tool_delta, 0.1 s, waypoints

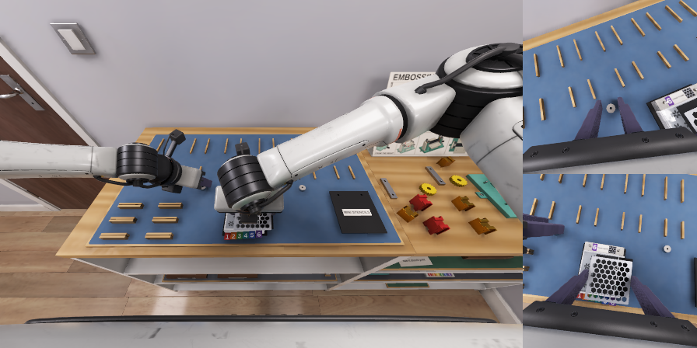R -23 433 232, 0 94 34, 100 0 0, 99. L -197 460 349, 13 86 49, 97 0 -25, 37. Base. Head 0 50. Camera 1352, 0 77 64, 100 0 0

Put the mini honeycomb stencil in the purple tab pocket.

R498500505500500500497 L511499490499499500500 B500500500 E501500
